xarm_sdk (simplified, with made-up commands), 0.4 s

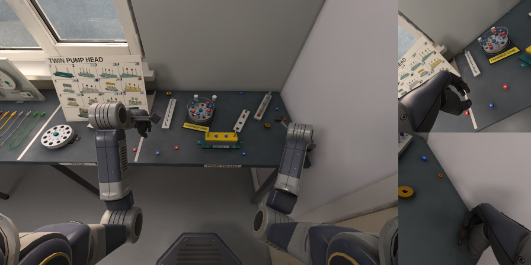R 506 -420 1, 0 0 -100, 49 -87 0, 1, tips 17 33 107, 19 56 109, 7 43 74, -10 40 66, -21 39 60. L 502 206 134, -1 0 -100, -100 0 1, 14, tips 15 -32 125, 24 -61 126, 6 -62 126, -10 -40 66, -21 -39 59. Base. Head 0 52. Camera 108 0 636, 61 0 -79, 0 -100 0
right.set_servo_cartesian([506.4, -419.9, 1.3, -179.9, 0.1, 29.1])
right.set_gripper_position(11)
right.move_thumb(17.5, 33.4, 106.9)
right.move_index(18.5, 55.9, 108.5)
right.move_middle(6.7, 43.4, 74.4)
right.move_ring(-9.7, 40.4, 66.2)
right.move_little(-21.4, 39.2, 59.6)
left.set_servo_cartesian([501.5, 206.1, 133.7, 179.6, -0.1, -90.1])
left.set_gripper_position(124)
left.move_thumb(14.8, -32.5, 124.6)
left.move_index(23.9, -61.4, 125.7)
left.move_middle(6.4, -61.6, 125.5)
left.move_ring(-9.7, -40.0, 65.8)
left.move_little(-21.4, -39.1, 59.4)
base.move(0.0, 0.0, 0.0)
head.move(0.1, 51.9)

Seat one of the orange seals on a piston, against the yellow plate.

right.set_servo_cartesian([506.2, -419.0, 5.4, -179.9, 0.1, 29.1])
right.set_gripper_position(0)
right.move_thumb(17.6, 37.0, 104.3)
right.move_index(19.5, 52.9, 106.5)
right.move_middle(6.7, 43.4, 71.4)
right.move_ring(-9.7, 40.4, 63.2)
right.move_little(-20.4, 39.2, 56.2)
left.set_servo_cartesian([501.6, 206.0, 133.6, 179.6, -0.1, -90.1])
left.set_gripper_position(121)
left.move_thumb(14.9, -32.7, 124.7)
left.move_index(23.9, -61.5, 125.7)
left.move_middle(6.4, -61.5, 125.9)
left.move_ring(-9.7, -40.2, 65.5)
left.move_little(-21.0, -39.2, 59.1)
base.move(-0.1, 0.0, 0.0)
